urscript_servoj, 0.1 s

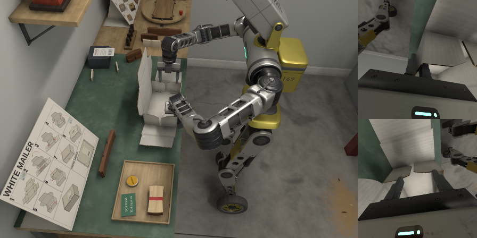R joints 53 25 -54 100 61 -106 150, 438 -94 92, 1 9 -100, -100 3 0, 75. L joints 87 46 -113 113 92 -42 150, 379 88 47, 0 -46 -89, 100 -1 1, 10. Torso joints 473. Base. Camera 352 977 1082, 1 -64 -77, -100 -6 4
servoj([0.9250, 0.4447, -0.9473, 1.7381, 1.0647, -1.8418, 2.6219]) # right
rq_move(82) # right
servoj([1.5141, 0.8077, -1.9754, 1.9654, 1.5971, -0.7406, 2.6222]) # left
rq_move(231) # left
set_torso([0.473])
set_base([0.000, 0.000, 0.0000])

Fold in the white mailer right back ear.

servoj([0.9177, 0.4448, -0.9521, 1.7382, 1.0587, -1.8336, 2.6233]) # right
servoj([1.5125, 0.8005, -1.9812, 1.9640, 1.5775, -0.7388, 2.6468]) # left
rq_move(210) # left
